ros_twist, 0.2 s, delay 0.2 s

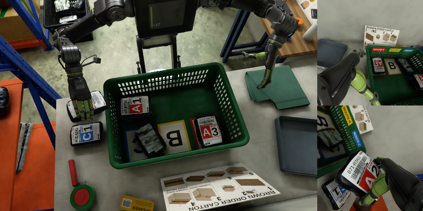R 427 -427 280, 31 -33 -89, 90 39 17, 96, tips 15 -17 120, 22 115 117, 5 114 121, -13 113 118, -28 107 100. L 413 298 326, -3 -72 -69, -98 -12 16, 96, tips 15 36 106, 22 -130 107, 4 -131 108, -12 -131 104, -31 -125 83. Base. Camera 835 -171 1087, -40 7 -91, 18 98 -1

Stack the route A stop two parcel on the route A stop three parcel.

right_twist: {linear: {x: 0.077, y: 0.217, z: 0.048}, angular: {x: -0.03, y: -0.14, z: 0.65}}
right_gripper: {position: 0.096}
right_thumb: {thumb_x: 0.000, thumb_y: 0.000, thumb_z: 0.000}
right_index: {index_x: 0.000, index_y: 0.000, index_z: 0.000}
right_middle: {middle_x: 0.000, middle_y: 0.000, middle_z: 0.000}
right_ring: {ring_x: 0.000, ring_y: 0.000, ring_z: 0.000}
right_little: {little_x: 0.000, little_y: 0.000, little_z: 0.000}
left_twist: {linear: {x: 0.002, y: 0.001, z: -0.001}, angular: {x: 0.00, y: 0.00, z: 0.00}}
left_gripper: {position: 0.096}
left_thumb: {thumb_x: 0.000, thumb_y: 0.000, thumb_z: 0.000}
left_index: {index_x: 0.000, index_y: 0.000, index_z: 0.000}
left_middle: {middle_x: 0.000, middle_y: 0.000, middle_z: 0.000}
left_ring: {ring_x: 0.000, ring_y: 0.000, ring_z: 0.000}
left_little: {little_x: 0.000, little_y: 0.000, little_z: 0.000}
cmd_vel: {linear: {x: 0.000, y: 0.000}, angular: {z: 0.00}}
